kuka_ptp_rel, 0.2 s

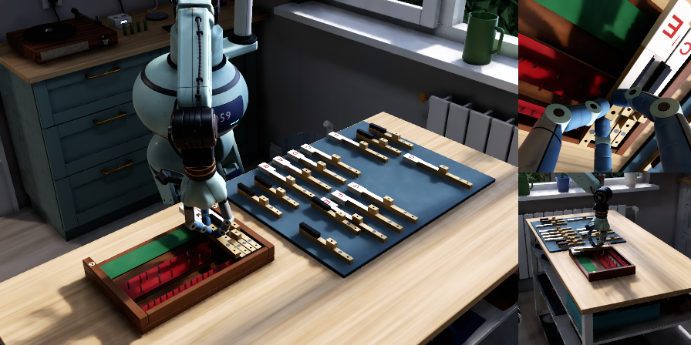R joints 37 58 67 7 58 -129, 481 -360 78, -6 11 -99, 4 99 11, 10, tips 0 -3 144, 17 6 146, -17 7 146. Torso joints 307. Base. Camera 1322 -957 837, -64 56 -52, 66 75 -1

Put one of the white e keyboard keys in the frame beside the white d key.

PTP_REL {A1 -0.03, A2 0.35, A3 -0.07, A4 0.02, A5 -0.28, A6 -0.01}
GRIP(0.0)
